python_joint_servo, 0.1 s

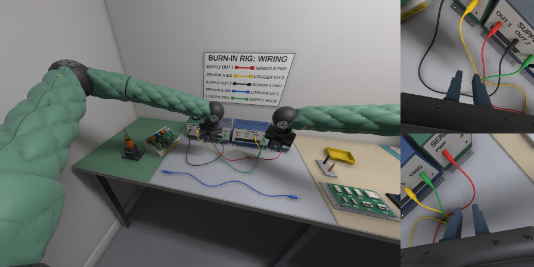R joints 110 46 -115 116 -103 77 -81, 757 -219 108, 31 -16 -94, -48 -88 -1, 21. L joints 110 37 -114 114 79 -77 107, 753 125 108, 31 16 -94, 48 -88 1, 21. Torso joints 564. Base. Camera 150 20 541, 82 20 -54, 24 -97 0
right.servo_j([1.923, 0.807, -2.007, 2.023, -1.798, 1.344, -1.407])
right.gripper.move(0.021)
left.servo_j([1.917, 0.640, -1.994, 1.995, 1.380, -1.350, 1.871])
left.gripper.move(0.021)
torso.move(0.564)
base.move(0.000, 0.000, 0.000)

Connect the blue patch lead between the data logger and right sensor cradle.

right.servo_j([1.938, 0.846, -2.021, 2.126, -1.784, 1.441, -1.126])
left.servo_j([1.942, 0.718, -2.021, 2.104, 1.393, -1.426, 2.099])
